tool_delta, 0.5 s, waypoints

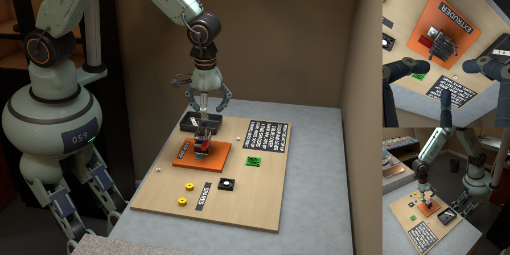R 31 563 1071, 2 100 4, 17 -5 98, 53, tips 0 -35 136, 30 17 136, -30 17 135. Base. Camera 717, -1 49 87, 100 3 0

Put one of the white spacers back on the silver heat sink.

R442563547503502454501t500500501i500500500m500500500 B500500500
